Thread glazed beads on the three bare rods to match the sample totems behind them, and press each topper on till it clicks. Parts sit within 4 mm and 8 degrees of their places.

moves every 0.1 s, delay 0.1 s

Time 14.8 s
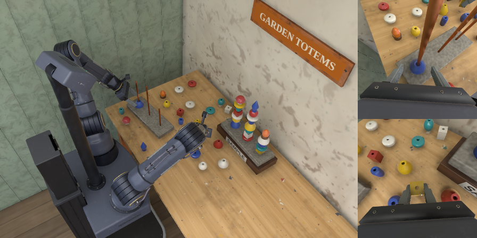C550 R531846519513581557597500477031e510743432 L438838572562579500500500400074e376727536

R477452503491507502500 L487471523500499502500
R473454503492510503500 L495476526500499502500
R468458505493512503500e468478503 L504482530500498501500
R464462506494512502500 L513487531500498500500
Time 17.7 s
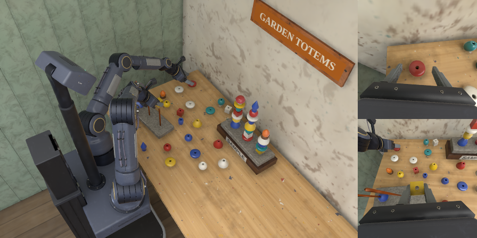C550 R475806534548578541565500424031e450720443 L518846621567571522532500405080e427765564

R499517499 L505512500
R500517499 L504510500501499499500
R500516498 L505511500
R499516498 L505512500500500500460
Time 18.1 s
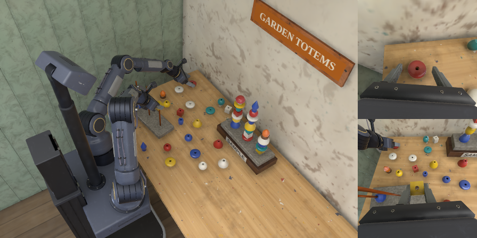C550 R475812534548578540564500423031e448721446 L520851622567571523532500405080e429769565

R499520499 L504510501500500500460
R500525499 L502505500500500500460
R500534498 L501502499
R500539498 L500500498500500500460
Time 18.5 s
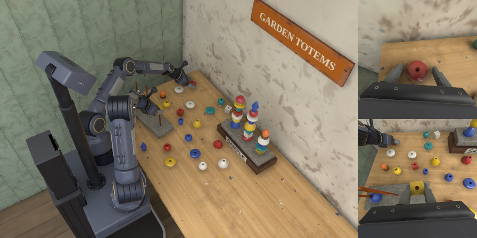C550 R475821534548578540564500423031e445724451 L522856623567571523532500405074e431773566

R499536498 L500499499500500500460
R499530499 L500498499500500500490
R499528499 L500498499501500500490
R500530498 L500498498501500500490
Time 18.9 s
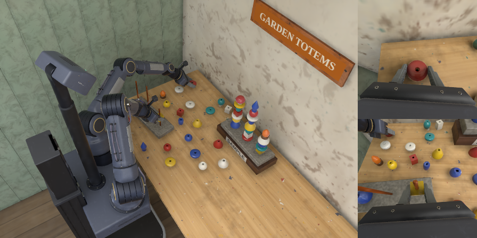C550 R475836534548578540564500423031e438731460 L522856623567571523532500405054e431773566

R499526498e489518516
R500518498500500500521e493513511
R500510499e496508507 L499499499
R499505499e497505504
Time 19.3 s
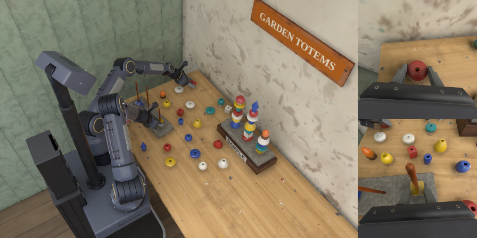C550 R475847534548578540564500423031e433738466 L522856622567571523532500405054e431773566

hold
hold
hold
hold
hold
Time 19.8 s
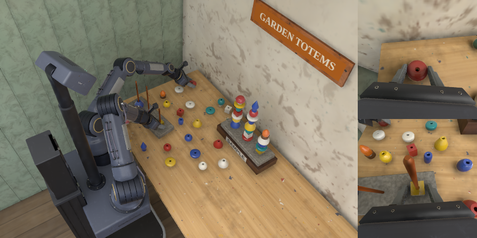C550 R475848534548578540564500423052e432739467 L522856622567571523532500405054e431773566

L499493495
L499487490
L499476481500500501500
L500467473499499502500
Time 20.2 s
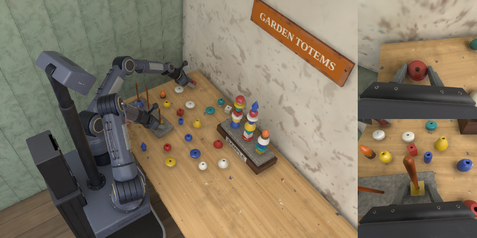C550 R475848534548578540564500423052e432739467 L522853620567571523532500405054e430770565

L500461467499498502500
L499459464499496501500
L496460463500495501500
L493460462500494501500
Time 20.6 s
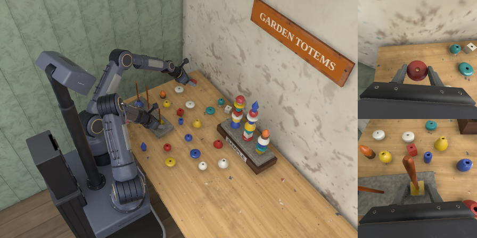C550 R475848534548578540564500423052e432739467 L521837607565572525536500407054e430753557

L492467466500495501500
L492473472500496501500
L494481479
L497488486500499500500
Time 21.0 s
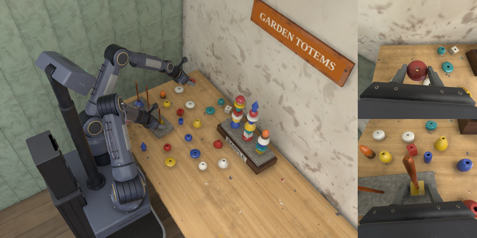C550 R475848534548578540564500423052e432739467 L518825594562573529542501409054e429737542

R497495496 L499495493
R493488493
R488475488
R485465484501501499500
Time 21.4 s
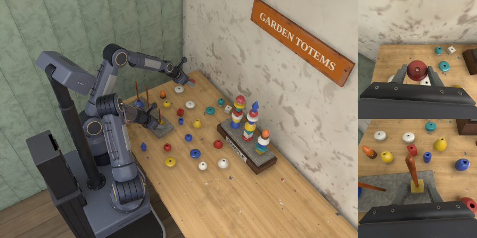C550 R473845532548578540564500423052e432737465 L518823591562573529543500410054e429734539

R488457481
R494454481500500499504
R505456480
R513458479
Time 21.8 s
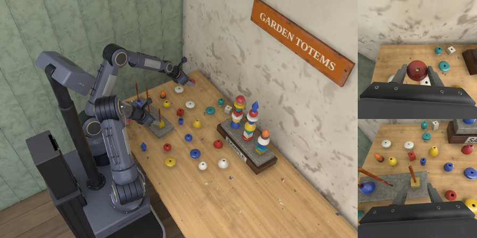C550 R469828525549577541564500423052e435726451 L518823591562573529543500410054e429734539

R524461476
R531465475500501500500
R538470474500502500500
R541476475499502501500
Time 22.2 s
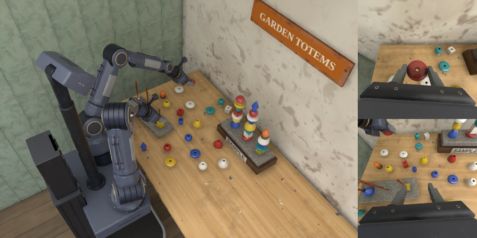C550 R480812516549577540564500423056e445717435 L518823591562573529543500410054e429734539

R540485480499502501500
R534492487500502500500
R525498493
R515501497
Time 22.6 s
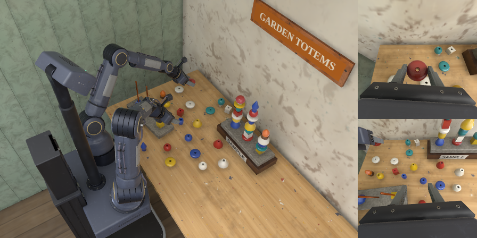C550 R496807509550578539562500421056e455714425 L518823591562573529543500410054e429734539

R507502499
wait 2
R499499499
B500500501
B498503509
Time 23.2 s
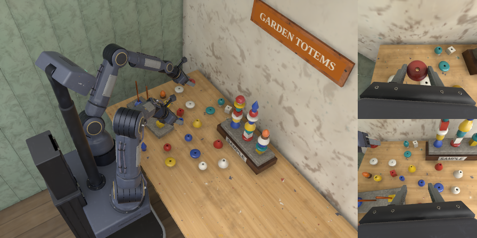C550 R498808509550578539561500421056e457714425 L518823591562573529543500410054e429734539

B495509525
B492515543
B489519557
B487521564
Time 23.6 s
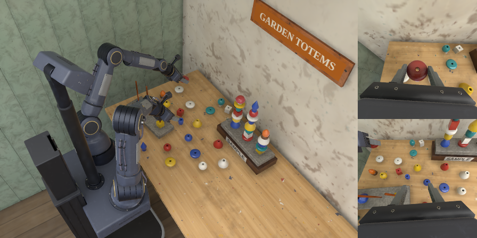C550 R491808516547578542567500425056e454714430 L505823600559573534549501413054e419734542

B486522568
B487522566
B489519558
B492515544
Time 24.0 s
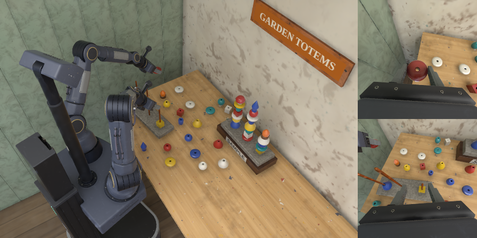C550 R465808535538578550579500439056e446714443 L463823620552573544564500423054e390734546

B495509527
hold
hold
hold
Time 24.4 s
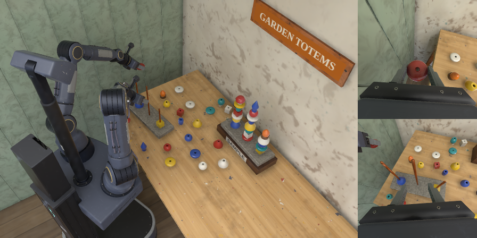C550 R452808542534578553584500446056e442714449 L443823626549573549571500429054e377734546

hold
hold
hold
hold
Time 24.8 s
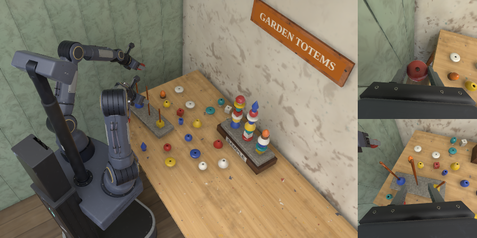C550 R453808542534578553584500446056e442714449 L443823626548573549571500429054e377734546

R506499497 L501494495
R514499497499501501500 L502488490500499500500
R528501498498502502500 L505480482
R540503501498503502500 L507474474500499500500
R549506504498504502500 L508470469
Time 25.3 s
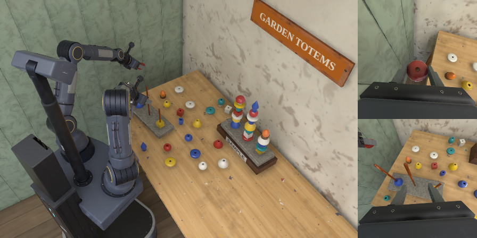C550 R459808541534579551584500445056e445714449 L444819622548573549571500430054e378730542

R552509507498504502500 L508470466501501499500
R553512510498503501500 L508472463501502499500
R551513512498503501500 L509475462501503499500
R550513513498503501500 L509477462501504499500
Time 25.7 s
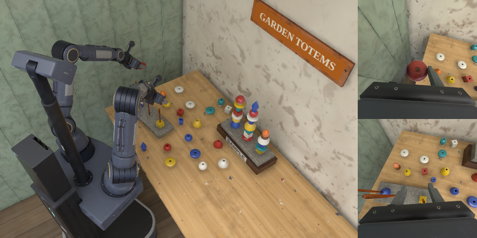C550 R480812544534581547581500441056e454717454 L448807609549572549571500429054e377722529

R552514513499503501500 L510478460501505499500
R550515512499502501500 L510481461501505499500
R550516513 L510481460500505499500
R551517513500501500500 L510483460500506500500
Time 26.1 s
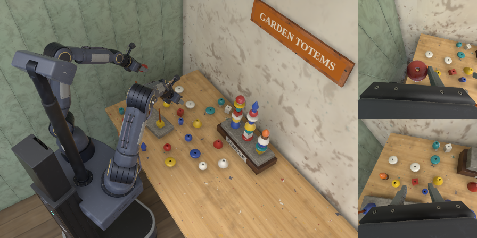C550 R501818550534583544578500438056e465723463 L452798593553570547566500425054e373717518

R551517512501501500500 L511484460500506500500
R549517511501501500500 L511486461500506500500
R549517511501501499500 L510487460500506500500
R550518511 L510487459500507501500
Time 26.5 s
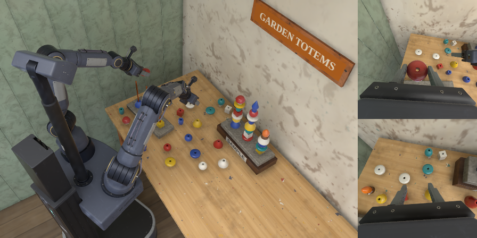C550 R522825556535584543577500437056e479733469 L456792577557570542559500420054e369714509

R550518510502499498500 L509488459500506501500
R551519508503499498500 L506491461499505501500
R549519507503499498500 L503494465499504500500
R549520507503499497500 L499498474500503500500
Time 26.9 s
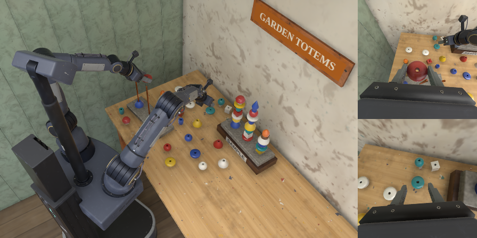C550 R543834560536582544578500437056e492746473 L460788561560571537553500415054e364712502

R545519506503498497500 L497500484
R540518504503498497500 L497501492
R534516503503499498500
R523511503
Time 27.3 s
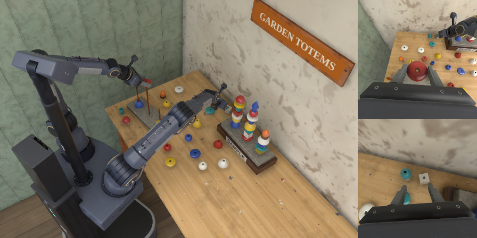C550 R563842562538579548579500439056e503762474 L460787553561571536550500413054e361712499

R513507502502500499500
R505502501 L498499500500500499500
hold
hold
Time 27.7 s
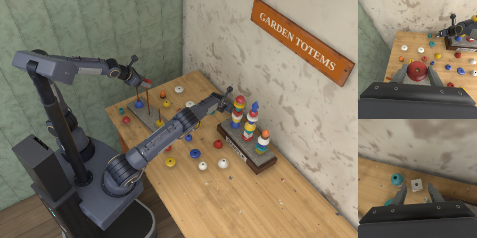C550 R570846563538578550579501439056e507769474 L460788553561571536550500414054e361712499

hold
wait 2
R498498501 L498498499
R497498501
hold
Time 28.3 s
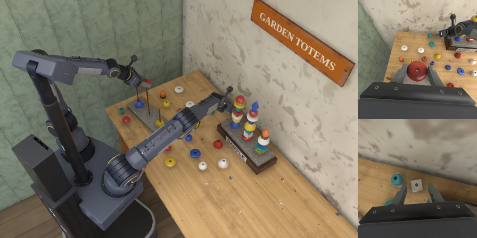C550 R570846563538578550579500439056e507769474 L460787553561570536550500414054e361712499

hold
hold
R501506502 L498505500
R502512504499499500500 L498511500
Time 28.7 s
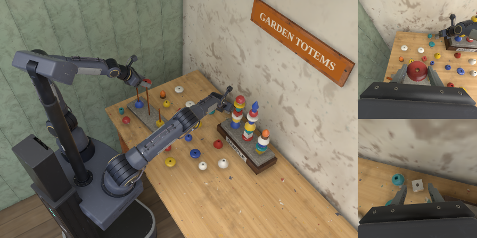C550 R570846564538578550579500439056e506769475 L460787553561570536550500414054e361712499

R502515505 L499515499
R502512504 L499515499
R502512504 L498519499
R502513504501500499460 L498525499
